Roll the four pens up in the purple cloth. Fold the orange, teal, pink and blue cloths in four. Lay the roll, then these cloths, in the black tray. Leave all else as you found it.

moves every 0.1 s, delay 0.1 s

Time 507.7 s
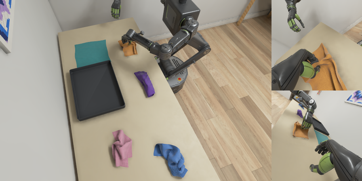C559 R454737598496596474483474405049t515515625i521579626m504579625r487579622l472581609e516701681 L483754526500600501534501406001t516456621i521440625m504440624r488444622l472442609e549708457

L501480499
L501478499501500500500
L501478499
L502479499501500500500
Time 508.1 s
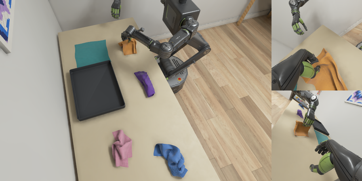C559 R454737598496596474483474405049t515515625i521579626m504579625r487579622l472581609e516701681 L483747526499600502534502406001t516456621i521440625m504440624r488444622l472442609e549705457

L501479499501500501500
L501478499501500501500e502489499
Re500497500 L502478499e501488500
L502478498501500500500e501489500
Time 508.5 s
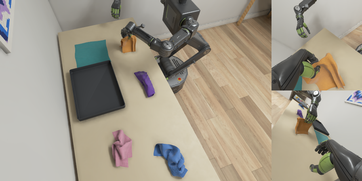C559 R454737598496596474483474405049t515515625i521579626m504579625r487579622l472581609e516701681 L483737525499600503534503406001t516456621i521440625m504440624r488444622l472442609e549700457

L502479498
L501484498501500500500
L501487500
L501493499
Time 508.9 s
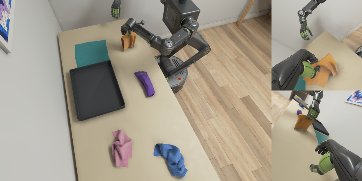C559 R454737598496596474483474405049t515515625i521579626m504579625r487579622l472581609e516701681 L483730525499600505534505406001t516456621i521440625m504440624r488444622l472442609e549697457

hold
hold
hold
L502499500
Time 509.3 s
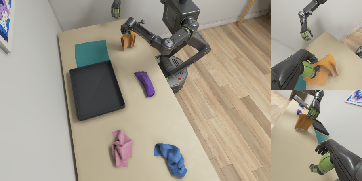C559 R454737598496596474483474405049t515515625i521579626m504579625r487579622l472581609e516701681 L483729525499600505534505406001t516456621i521440625m504440624r488444622l472442609e549697457

hold
hold
hold
hold
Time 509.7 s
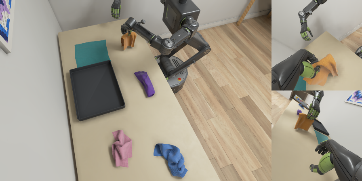C559 R454737598496596474483474405049t515515625i521579626m504579625r487579622l472581609e516701681 L483729525499600505534505406001t516456621i521440625m504440624r488444622l472442609e549697457

hold
hold
hold
hold
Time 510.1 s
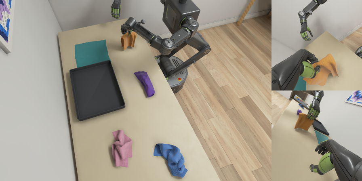C559 R454737598496596474483474405049t515515625i521579626m504579625r487579622l472581609e516701681 L483729525499600505534505406001t516456621i521440625m504440624r488444622l472442609e549697457

hold
hold
hold
hold
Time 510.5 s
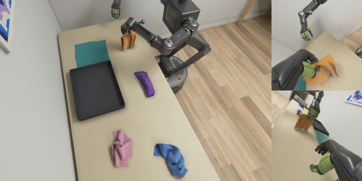C559 R454737598496596474483474405049t515515625i521579626m504579625r487579622l472581609e516701681 L483729525499600505534505406001t516456621i521440625m504440624r488444622l472442609e549697457

hold
hold
L500500502
L499500505
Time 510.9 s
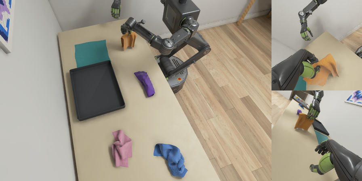C559 R454737598496596474483474405049t515515625i521579626m504579625r487579622l472581609e516701681 L483729525499600505534505406001t516456621i521440625m504440624r488444622l472442609e549697457

L499501508
L499502510
L498504511499500500500
L497504510498500500500
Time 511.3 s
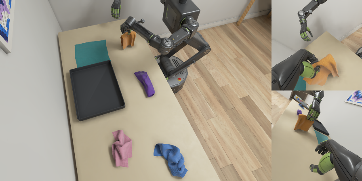C559 R454737598496596474483474405049t515515625i521579626m504579625r487579622l472581609e516701681 L482731529499600504534504406001t516456621i521440625m504440624r488444622l472442609e546697459

L497504510497500499500
L498504510496500499500
L498504511496500499500
L498505510497500499500
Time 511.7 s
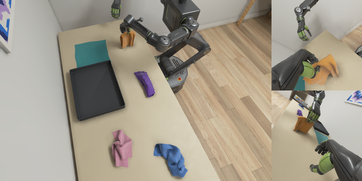C559 R454737598496596474483474405049t515515625i521579626m504579625r487579622l472581609e516701681 L480733533500600499534499406001t516456621i521440625m504440624r488444622l472442609e544696463

L498506509496500499500
L498507509496500499500
L498507509496500499500
L498508508496500498500
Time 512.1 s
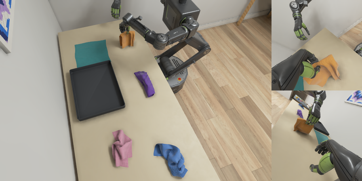C559 R454737598496596474483474405049t515515625i521579626m504579625r487579622l472581609e516701681 L479736538502600493534492406001t516456621i521440625m504440624r488444622l472442609e539695468

L498507508495500498500
L498507509495500499500e492493513
L498508509496500499500e492494513
L498507508496500499500e492498513
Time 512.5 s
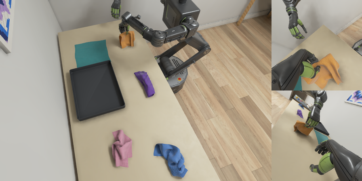C559 R454737598496596474483474405049t515515625i521579626m504579625r487579622l472581609e516701681 L478740541505599486533485407001t516456621i521440625m504441624r488444622l472442609e536694473

L499508508495500498500
L499508508495500498500
L498508508496500499500
L498508508496500499500
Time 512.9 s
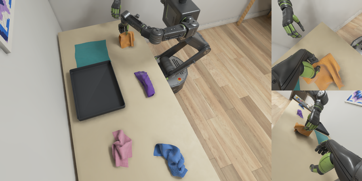C559 R454737598496596474483474405049t515515625i521579626m504579625r487579622l472581609e516701681 L476744545508597479533477408001t516456621i521440625m504441624r488444622l472442609e532693480

L498508508495500499500
L499508508495500498500
L499508508496500498500
L499508508496500499500
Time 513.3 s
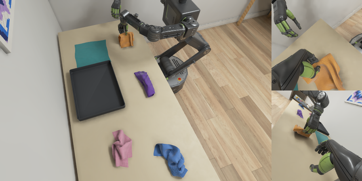C559 R454737598496596474483474405049t515515625i521579626m504579625r487579622l472581609e516701681 L476747548510596473532471410001t516456621i521440625m504441624r488444622l472442609e530694485

L498508508495500499500
L498508508495500498500
L498508509495500498500
L499508508495500499500
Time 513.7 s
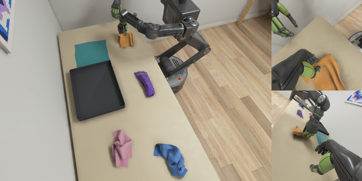C559 R454737598496596474483474405049t515515625i521579626m504579625r487579622l472581609e516701681 L474751551513593466531463412001t516456621i521440625m504441624r488444622l472442609e527694492

L499508508495500499500e494507519
L498509508495500498500e495510520
L498508508496500498500e494511521
L498507509496500499500e495508521
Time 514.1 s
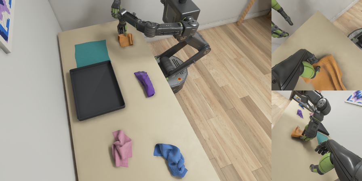C559 R454737598496596474483474405049t515515625i521579626m504579625r487579622l472581609e516700681 L473756555515590458530455416001t516456621i521440625m504441624r488444622l472442609e524698502

L498506510496500499500e496510522
L499504510496500499500
L499503508
L500501506499501500500
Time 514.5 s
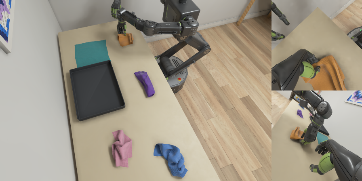C559 R454737598496596474483474405049t515515625i521579626m504579625r487579622l472581609e516700681 L472758559517587454530451418001t516456621i521440625m504441624r488444622l472442609e523701508

L500500503
L501499501500500500500
hold
hold
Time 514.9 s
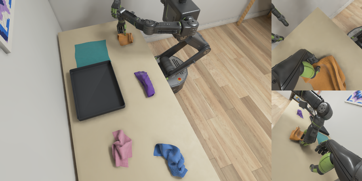C559 R454737598496596474483474405049t515515625i521579626m504579625r487579622l472581609e516700681 L472758560517587453529450418001t516456621i521440625m504441624r488444622l472442609e523701511

hold
L501499500501500500500
L501499500502500501500
L500499501504500502500
L500498502506500502500
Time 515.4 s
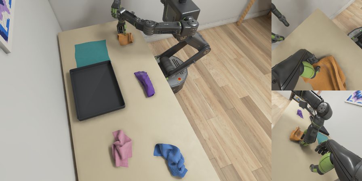C559 R454737598496596474483474405049t515515625i521579626m504579625r487579622l472581609e516700681 L471758561516588456530453417001t516456621i521440625m504441624r488444622l472442609e523702510

L501498503506500502500t500494498i500507498m500503499r500499500l500499500
L501499502506500503500t499504501i500502499m500500501r500496500l500496500
L501499502506500503500t499511503i500499501m500498501r500494500l500494500
L500498502507500502500t499514503i500496501m500495501r500493500l500493500
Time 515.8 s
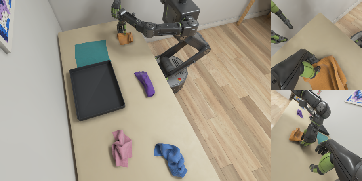C559 R454737598496596474483474405049t515515625i521579626m504579625r487579622l472581609e516700681 L471758562513592463531461413002t516458622i521441624m504440625r488442622l472440609e523703506

L500498502507500502500t499512502i500495501m500496500
L500499502507500503500t500508500i500495500m500495500r500495500l500495500
L500499502507500503500t500503500
L500499502508500503500t500504500i500496500m500496500r500495500l500496500
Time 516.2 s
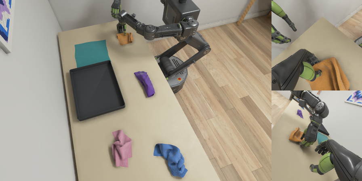C559 R454737598496596474483474405049t515515625i521579626m504579625r487579622l472581609e516700681 L470758564509596474532473409022t515472624i521435625m504435625r488434622l472432609e524705500

L500498502509500504500
L500497502510499504500t500504500i500495500m500496500r500496500l500496500
L500498502510500504500t500503500
L500498502510500504500t500504500i500496500m500496500r500496500l500496500
